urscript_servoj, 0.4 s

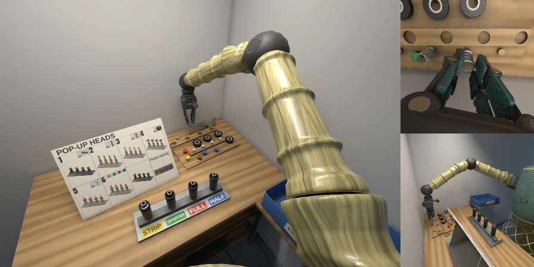R joints 115 21 26 65 -39 -59 23, 950 -302 128, 0 -1 -100, 12 99 -1, 20. Torso joints 652. Base. Camera 131 -34 712, 72 -30 -63, -38 -93 0
servoj([2.0102, 0.3604, 0.4586, 1.1358, -0.6840, -1.0372, 0.3928])
rq_move(208)
set_torso([0.652])
set_base([0.000, 0.000, 0.0000])

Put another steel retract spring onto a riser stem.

servoj([2.2008, 0.3831, 0.4432, 1.4159, -0.7110, -1.0001, 0.4614])
rq_move(233)
set_base([0.000, 0.000, -0.0003])
